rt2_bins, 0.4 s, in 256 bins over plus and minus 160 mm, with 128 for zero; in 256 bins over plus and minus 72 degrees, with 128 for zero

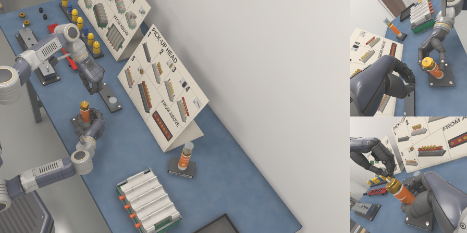R 478 -89 939, 6 95 -29, 100 -6 0, 29, tips 15 26 124, 21 69 125, 4 70 125, -12 68 122, -28 67 109. L 533 -42 1007, 0 0 -100, -31 95 0, 6, tips 15 -35 124, 24 -56 126, 6 -55 125, -10 -42 57, -22 -41 52. Base. Camera 57 -897 2268, 44 38 -82, 78 -60 14

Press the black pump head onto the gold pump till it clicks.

0 128 128 128 128 128 128 218 128 128 128 128 128 128 128 128 128 128 128 128 128 128 128 92 101 152 128 128 127 255 128 128 128 128 128 128 128 128 128 128 128 128 128 127 127 128 128 128
